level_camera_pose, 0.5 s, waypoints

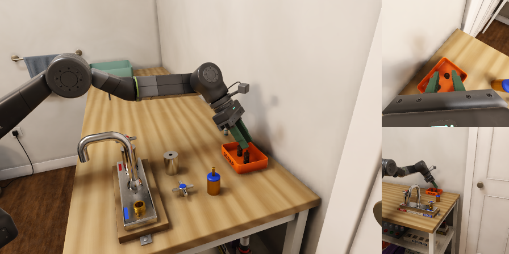R 149 364 633, 51 82 -28, -48 0 -87, 30. Camera 1262, -2 44 90, 100 5 0
R537591408551582472452500413030

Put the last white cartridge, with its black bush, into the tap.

R529589449563577490484500401030
